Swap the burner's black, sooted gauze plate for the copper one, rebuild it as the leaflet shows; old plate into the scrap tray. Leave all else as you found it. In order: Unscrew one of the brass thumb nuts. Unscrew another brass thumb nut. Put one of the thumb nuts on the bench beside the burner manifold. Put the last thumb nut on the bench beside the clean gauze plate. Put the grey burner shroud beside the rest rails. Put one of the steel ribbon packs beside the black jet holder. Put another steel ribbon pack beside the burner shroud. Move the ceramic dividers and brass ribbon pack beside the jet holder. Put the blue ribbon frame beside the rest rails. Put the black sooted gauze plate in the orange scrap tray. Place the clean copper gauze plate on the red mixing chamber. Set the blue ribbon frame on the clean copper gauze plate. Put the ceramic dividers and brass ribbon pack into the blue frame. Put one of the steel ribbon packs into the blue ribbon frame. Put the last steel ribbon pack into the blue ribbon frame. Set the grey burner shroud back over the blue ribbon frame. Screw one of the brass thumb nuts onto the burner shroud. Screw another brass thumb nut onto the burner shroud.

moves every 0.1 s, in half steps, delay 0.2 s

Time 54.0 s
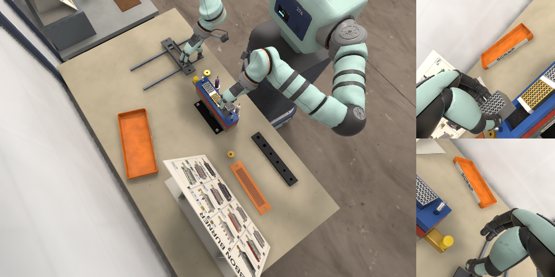C572 R489695388500600500418500443043t513511604i518567606m504567605e492626470 L520684340500600500582500557024t513479604i518443605m504442605e602651313

R553476417 L557504437
R551494421 L553544441
R535520442 L543572448
R518538470 L532584460t502481494i499511497
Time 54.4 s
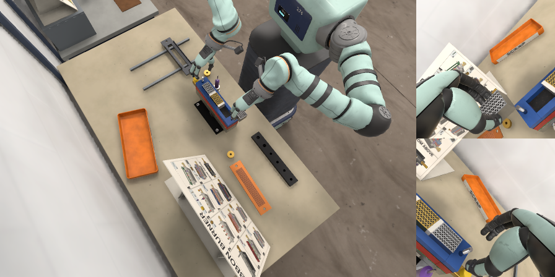C572 R500690370500600501418501443044t513511604i518567606m504568605e499624452 L532685327499600500582500557024t513479604i518443605m504442605e619651311

R504530492 L524590474
L518592482
R502498506 L516594488
L512596492
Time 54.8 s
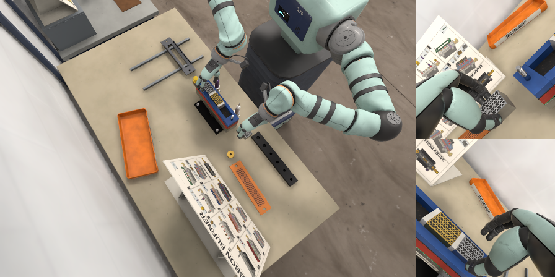C572 R502696365500600500418500443044t513511604i518567606m504568605e500628447 L537705320500600500582500557024t514479604i517442605m504442605e628658311

L508582496
L504564500
L502534502
L500508504
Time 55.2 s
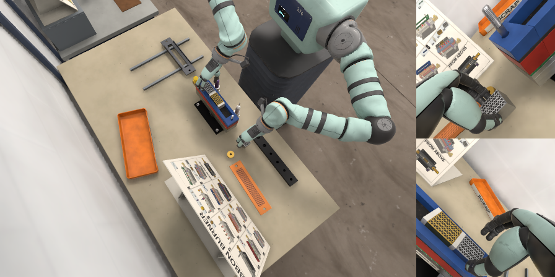C572 R503696365500600500418500443044t513511604i518567606m504568605e500628447 L539724318500600500582500557024t514479604i517442605m504442605e629666311

hold
hold
hold
hold
R500498504 L500494502
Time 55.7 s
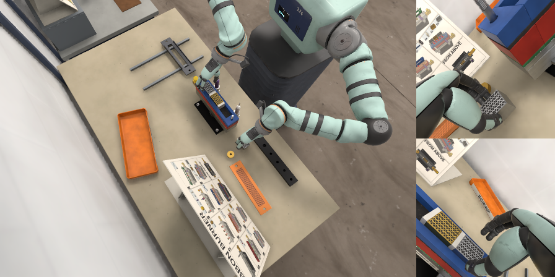C572 R503696365500600500418500443044t513511604i518567606m504568605e500628447 L539726318500600500582500557024t514479604i517442605m504442605e629667311

L498492504
hold
R500496504
hold
hold
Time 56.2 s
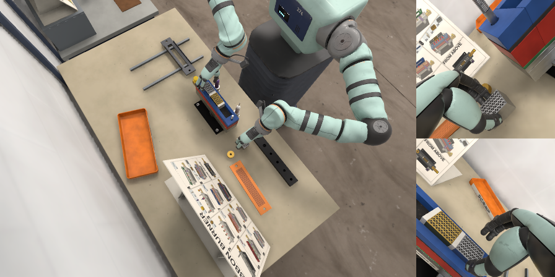C572 R503696365500600500418500443044t513511604i518567606m504568605e500628447 L539725318500600500582500557024t514479604i517442605m504442605e629667311

R500514504 L502506504
R500530506 L502516504
R500530504 L500514504
R500520504 L500508502
R502508504
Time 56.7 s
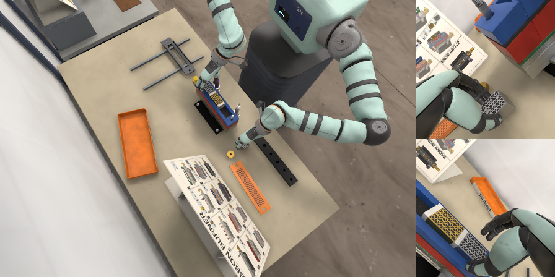C572 R503701366500600500418500443044t513511604i518567606m504568605e499631446 L539728318500600500582500557024t514479604i517442605m504442605e628669311

R502500504
hold
Rt500503500i500497500m500497500 Lt501486496i500509498m500506498
Rt500509500i500491500m500491500 Lt500495499i500503499m500502499
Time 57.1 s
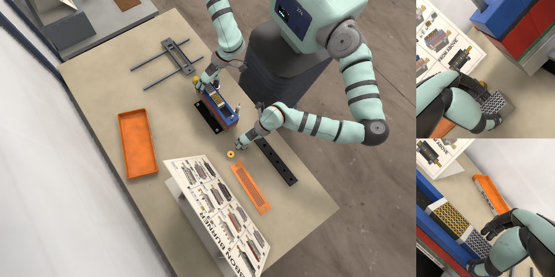C572 R503703366500600500418500443044t513511604i518567606m504568605e499632446 L539729318500600500582500557024t514479604i517442605m504442605e628670311

Rt500506500i500493500m500494500 Lt500501500i500499500m500499500
Rt500504499i500498499m500499499 Lt500501500i500499500m500499500
Rt500503499i500501499 Lt500501500i500498500m500498500
Rm500499499 Lt500502500i500498500m500497500
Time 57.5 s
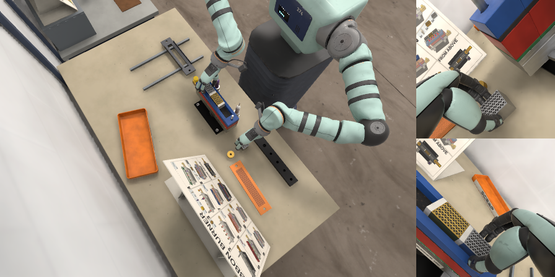C572 R502703366500600500418500443033t513517604i518560605m504565606e499631446 L539729318500600500582500557027t514481604i517441605m503441605e628670311

Rt500505500i500497500m500496500 Lt500506500i500494500m500494500
Rt501506500i500495500m500496500 Lt500508500i500492500m500492500
Rt501507499i500495499m500496499 Lt499506500i500494500m500494500
Rt501509498i500494499m500496499
